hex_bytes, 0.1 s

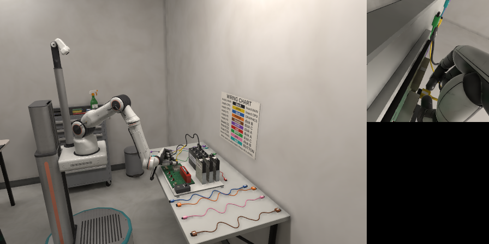R -54 763 1517, 89 29 37, -38 0 92, 4, tips 24 49 155, 25 84 157, 9 64 89, -14 62 79, -31 59 72. Base. Camera 814, 0 29 96, 100 1 0

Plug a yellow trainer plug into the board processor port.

8117FF802800800800FFF800800800800800800800800800800800800800800800800800800
